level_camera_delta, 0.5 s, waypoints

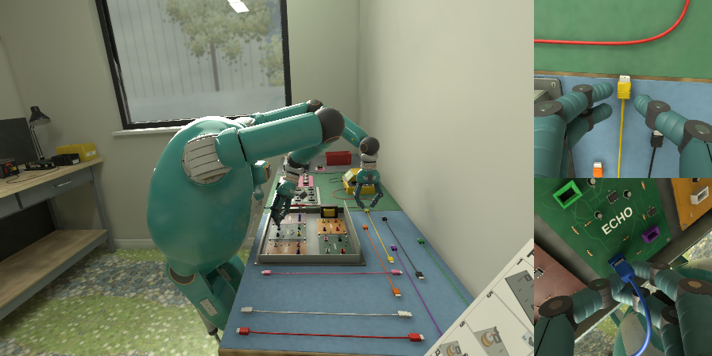R 5 456 984, -37 89 -25, -51 -42 -75, 0, tips 0 -7 143, 12 15 148, -12 -4 141. L 366 462 1088, -2 100 1, 99 2 -13, 20, tips 0 19 145, 12 -18 147, -12 -18 147. Base. Camera 501, -2 28 96, 100 8 0

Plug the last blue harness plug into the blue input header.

R500517499500500500500t500526483i500469484m500489493 L500500500500500500501t500500500i500500500m500500500 B499500500
